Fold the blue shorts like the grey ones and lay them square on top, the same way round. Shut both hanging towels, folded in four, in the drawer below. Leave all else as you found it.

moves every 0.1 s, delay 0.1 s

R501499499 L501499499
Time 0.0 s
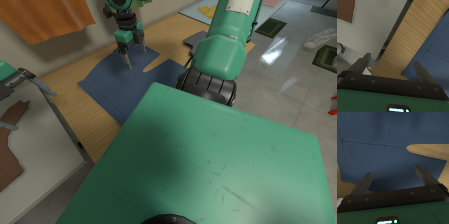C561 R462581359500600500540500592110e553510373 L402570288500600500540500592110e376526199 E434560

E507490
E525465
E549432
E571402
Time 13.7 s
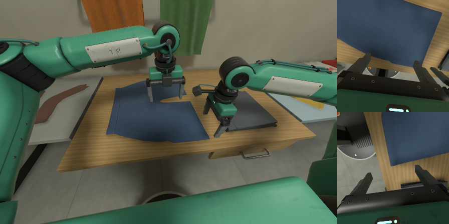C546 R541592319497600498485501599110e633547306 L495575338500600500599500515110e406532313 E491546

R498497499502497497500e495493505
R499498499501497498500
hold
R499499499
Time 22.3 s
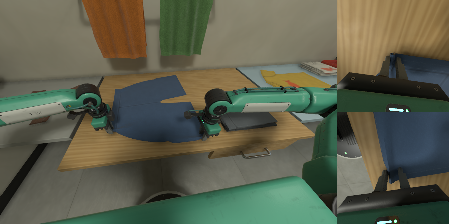C546 R539617320500600501482499598026e631556310 L427617327500600501481499598015e351551274 E491546

R500503499499500500497
R500503499499500499508
R501503499499500499508 L500503498
hold
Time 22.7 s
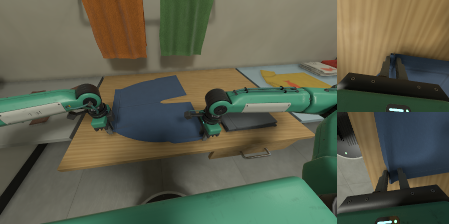C546 R539617320500600501481500598025e631556311 L427617327500600501481499598015e351551274 E491546

R500502499
hold
R500502500500500500508 L499503498
hold
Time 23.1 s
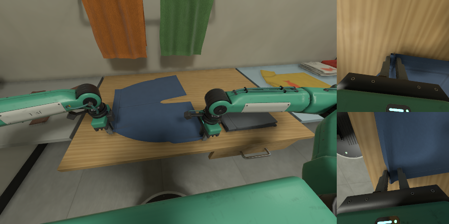C546 R539617319500600500481500598023e631556311 L427617327500600501481499598014e351551274 E491546

R501502500500500500508
L499503498499500501497
R500502499499500500508 L500503498499500501508
L500503498499500500497
R500502500500500500508
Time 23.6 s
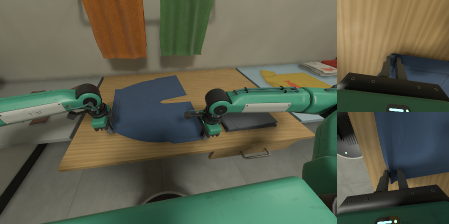C546 R539617319500600500481500598021e631556310 L427617327500600501481499598013e351551274 E491546

hold
R501502499500500500508 L499502499500500500497
hold
R500502500499500500508
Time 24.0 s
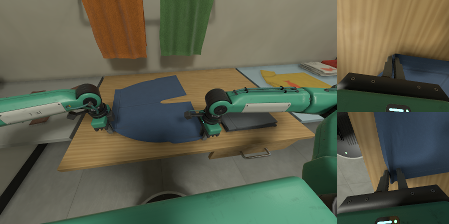C546 R539617319500600501481499598019e631557310 L427617326500600501481499598006e351551274 E491546

hold
R500502499500500499508
hold
R501502499500500500508
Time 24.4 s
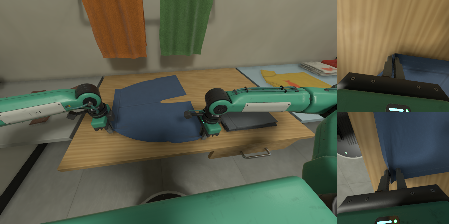C546 R539617320500600501481499598017e631556311 L427617326501600501481499598006e351551274 E491546

R501502499499500500492 L499502498499500501497
hold
R500502498499500500497
L499502499
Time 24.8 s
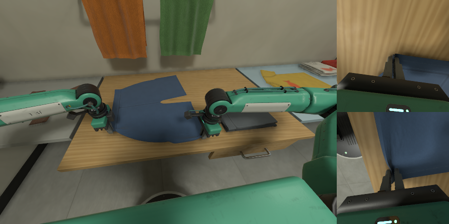C546 R539617320500600500481500598006e631556310 L427617326500600500481500598004e351551274 E491546

R500502498500500500497
hold
R501502499
hold
